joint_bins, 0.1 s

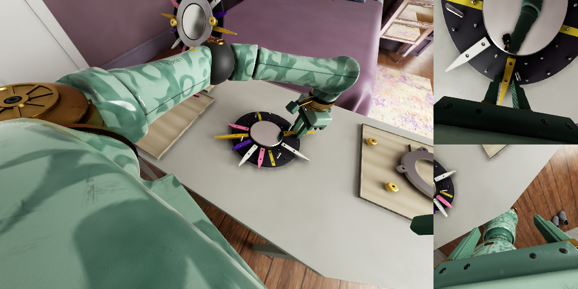R joints 122 43 -73 129 -110 130 -136, 384 -155 256, 0 0 -100, 0 -100 0, 110. L joints 96 19 -87 70 114 -104 45, 625 109 25, -1 0 -100, 62 78 -1, 24. Torso joints 171. Base. Head 48 57. Camera 193 52 454, 36 40 -84, 74 -67 0

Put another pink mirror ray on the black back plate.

128 128 128 128 128 128 128 255 131 129 128 131 132 125 131 56 128 128 128 128 128 128
